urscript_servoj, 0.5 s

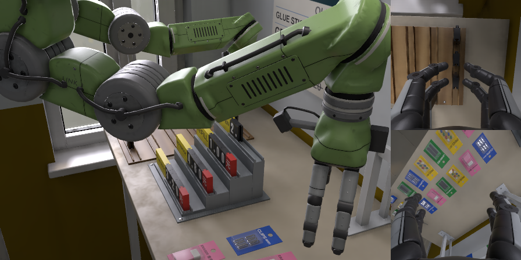R joints 49 -22 84 57 105 165 22, 337 -491 1051, 0 0 -100, 83 56 0, 126, tips 18 -74 147, 18 74 147, -18 74 147, -18 -74 147. L joints -15 34 19 38 126 112 -35, 634 126 911, 6 29 -96, 98 -22 0, 28, tips 19 22 146, 18 -22 147, -18 -22 147, -18 22 146. Torso joints 809. Base. Camera -81 -791 1429, 48 75 -46, 84 -55 -2
servoj([0.8553, -0.3866, 1.4591, 0.9922, 1.8344, 2.8739, 0.3872]) # right
rq_move(0) # right
set_thumb([0.018, -0.074, 0.147]) # right
set_index([0.018, 0.074, 0.147]) # right
set_middle([-0.018, 0.074, 0.147]) # right
set_ring([-0.018, -0.074, 0.147]) # right
servoj([-0.2587, 0.5896, 0.3316, 0.6688, 2.2074, 1.9531, -0.6070]) # left
rq_move(198) # left
set_thumb([0.019, 0.022, 0.146]) # left
set_index([0.018, -0.022, 0.147]) # left
set_middle([-0.018, -0.022, 0.147]) # left
set_ring([-0.018, 0.022, 0.146]) # left
set_torso([0.809])
set_base([0.000, 0.000, 0.0000])

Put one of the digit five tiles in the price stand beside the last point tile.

servoj([-0.2594, 0.6312, 0.2521, 0.6352, 2.2554, 1.8564, -0.5370]) # left
rq_move(230) # left
set_thumb([0.019, 0.014, 0.144]) # left
set_index([0.018, -0.010, 0.143]) # left
set_middle([-0.018, -0.009, 0.143]) # left
set_ring([-0.018, 0.010, 0.143]) # left
set_base([0.000, 0.000, 0.0001])
